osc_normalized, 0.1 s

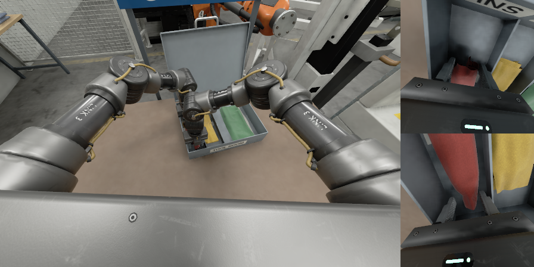R 451 38 848, 0 0 -100, 30 -95 0, 56. L 611 89 847, 0 0 -100, 31 -95 0, 56. Base. Head 2 58. Camera 119 3 1494, 53 2 -85, 4 -100 0

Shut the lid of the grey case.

[-0.020, -0.008, 0.056, 0.000, 0.000, 0.000, -0.02, 0.017, 0.003, 0.054, 0.000, 0.000, 0.000, -0.02, 0.000, 0.000, 0.000, 0.000, 0.000]
